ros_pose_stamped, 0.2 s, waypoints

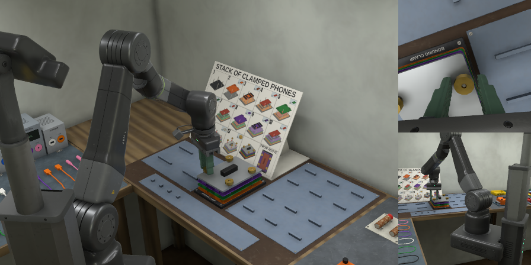R 525 -225 73, 0 0 -100, 82 57 0, 33. Camera -1004 -496 1038, 87 16 -47, 15 -99 -7
pose: {position: {x: 0.5251, y: -0.2247, z: 0.0732}, orientation: {x: -0.463, y: -0.887, z: 0.002, w: 0.001}}
gripper: {position: 0.0334}

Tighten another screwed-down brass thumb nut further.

pose: {position: {x: 0.5253, y: -0.2247, z: 0.0728}, orientation: {x: -0.276, y: -0.961, z: 0.002, w: 0.002}}
gripper: {position: 0.0004}
